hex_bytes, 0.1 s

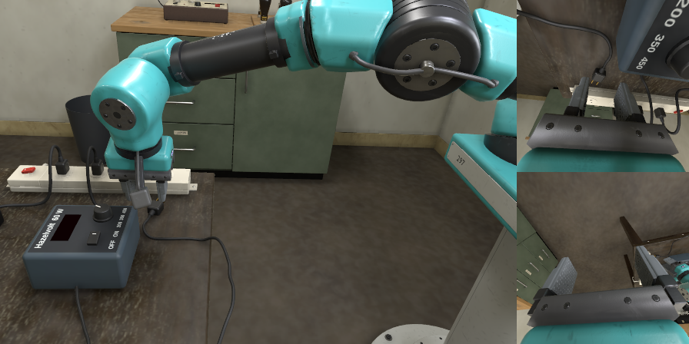R 165 76 887, 0 100 0, 2 0 -100, 94. L -165 377 546, -2 97 26, -100 -1 -6, 42. Camera 447, 4 52 86, 100 -7 0

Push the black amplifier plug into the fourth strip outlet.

8008008008008008000008008008008008008008CF
